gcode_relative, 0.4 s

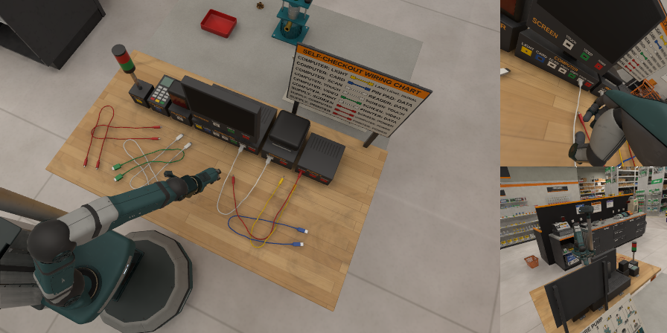R 289 517 940, -1 2 -100, 46 89 1, 13, tips 17 27 106, 18 66 108, 6 44 75. Base. Camera 581 256 2088, -14 32 -94, 91 41 0

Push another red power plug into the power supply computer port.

G91 G1 X0.0 Y0.0 Z0.0 A0.0 B0.0 C0.0 S12.7
M100 (base) -16.1 0.0 1.3
